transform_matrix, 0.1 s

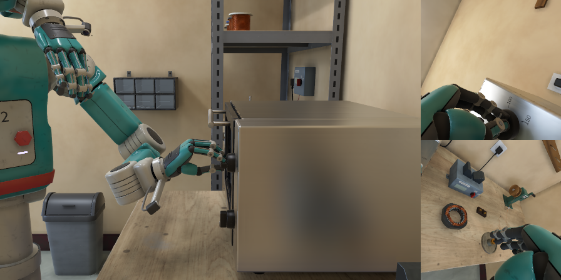R 327 15 314, 0 0 -100, 100 0 0, 63, tips 10 -8 81, 14 69 82, 3 70 83, -8 70 80, -19 69 68. L 419 211 192, 65 73 -23, -35 2 -94, 3, tips 12 -26 82, 14 -39 83, 3 -38 82, -9 -36 80, -18 -35 72. Camera 815 -209 345, -69 70 -19, 71 71 0
right matrix: 0.000 1.000 -0.002 0.327 1.000 0.000 -0.001 0.015 -0.001 -0.002 -1.000 0.314; gripper: 0.063; thumb: 0.010 -0.008 0.081; index: 0.014 0.069 0.082; middle: 0.003 0.070 0.083; ring: -0.008 0.070 0.080; little: -0.019 0.069 0.068
left matrix: 0.676 -0.348 0.650 0.419 -0.688 0.019 0.726 0.211 -0.265 -0.937 -0.227 0.192; gripper: 0.003; thumb: 0.012 -0.026 0.082; index: 0.014 -0.039 0.083; middle: 0.003 -0.038 0.082; ring: -0.009 -0.036 0.080; little: -0.018 -0.035 0.072

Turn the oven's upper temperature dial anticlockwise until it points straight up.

right matrix: 0.000 1.000 -0.001 0.327 1.000 0.000 -0.001 0.015 -0.001 -0.001 -1.000 0.314
left matrix: 0.690 -0.049 0.722 0.419 -0.702 -0.291 0.650 0.211 0.179 -0.955 -0.235 0.194; gripper: 0.000; thumb: 0.015 -0.063 0.051; index: 0.013 -0.014 0.067; middle: 0.003 -0.025 0.076; ring: -0.007 -0.030 0.078
